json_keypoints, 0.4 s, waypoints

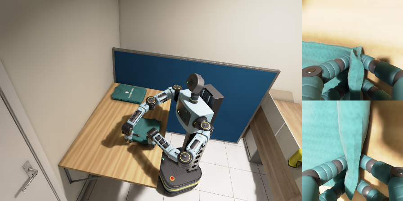R 544 -63 29, -18 -31 -93, 47 81 -36, 3, tips 18 -7 131, 19 12 130, -19 8 131, -19 -11 131. L 376 33 29, -18 -31 -93, 47 81 -36, 3, tips 19 14 129, 19 -6 131, -19 -6 131, -19 15 130. Base. Camera 802 916 1259, -31 -72 -62, -94 33 8
{"right": {"points": [564.9, -25.5, 141.4, 538.2, -72.0, 33.4, 548.9, -53.5, 25.2], "thumb": [18.1, -7.4, 130.8], "index": [18.6, 11.7, 130.4], "middle": [-18.6, 8.4, 131.2], "ring": [-18.6, -11.2, 131.4]}, "left": {"points": [397.6, 70.3, 141.2, 381.5, 42.3, 25.1, 370.5, 23.4, 33.5], "thumb": [18.5, 14.0, 129.3], "index": [18.6, -5.5, 131.2], "middle": [-18.6, -5.8, 130.7], "ring": [-18.6, 15.4, 129.6]}, "base": [0.0, 0.0, 0.000]}

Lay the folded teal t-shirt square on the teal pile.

{"right": {"points": [555.5, -42.2, 168.7, 533.6, -79.4, 56.3, 543.2, -62.8, 50.7], "thumb": [18.4, 21.9, 110.5], "index": [18.6, -29.1, 98.5], "middle": [-18.6, -32.9, 96.7], "ring": [-18.6, 30.6, 97.8]}, "left": {"points": [387.8, 54.7, 168.4, 376.0, 33.8, 50.4, 366.4, 17.2, 56.0], "thumb": [18.5, -12.7, 114.4], "index": [18.6, 35.5, 94.8], "middle": [-18.6, 33.8, 96.2], "ring": [-18.6, -23.4, 102.5]}, "base": [0.0, -0.1, 0.000]}
